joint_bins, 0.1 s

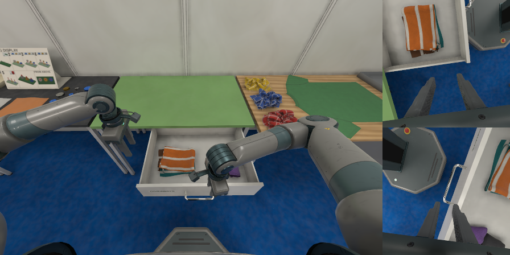R joints 68 28 -100 138 62 -91 10, 341 -86 839, 0 0 -100, 98 19 0, 30. L joints 66 54 -68 128 80 -100 -18, 475 264 954, 1 0 -100, -100 -2 -1, 51. Torso joints 744. Base. Head 0 48. Camera 133 1 1467, 67 0 -74, 0 -100 0

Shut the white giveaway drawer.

126 125 127 128 124 126 132 59 128 128 128 128 128 128 128 101 128 128 128 128 128 128
